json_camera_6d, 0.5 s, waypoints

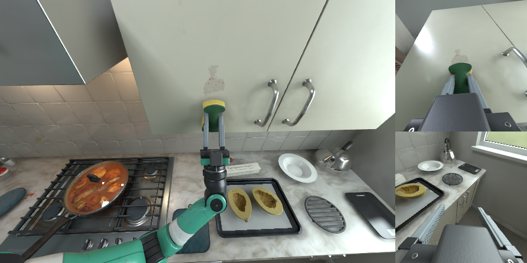R 389 500 363, 69 9 72, 57 54 -62, 80. L 46 -43 383, -2 -100 -3, 100 -2 3, 30. Base. Head 55 41. Camera 1727, 0 -75 -66
{"right": {"position": [0.389, 0.500, 0.363], "rotation": [0.444, -0.835, -0.325, 0.569, 0.543, -0.618], "gripper": 0.080}, "left": {"position": [0.046, -0.043, 0.383], "rotation": [0.028, 0.033, -0.999, 0.999, -0.024, 0.027], "gripper": 0.030}, "base": [0.000, 0.000, 0.000], "head": [0.965, 0.721]}

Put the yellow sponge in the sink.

{"right": {"position": [0.389, 0.500, 0.363], "rotation": [0.444, -0.835, -0.325, 0.569, 0.543, -0.618], "gripper": 0.080}, "left": {"position": [0.046, 0.024, 0.442], "rotation": [0.027, 0.023, -0.999, 0.999, -0.023, 0.027], "gripper": 0.027}, "base": [0.000, 0.000, 0.000], "head": [0.965, 0.721]}
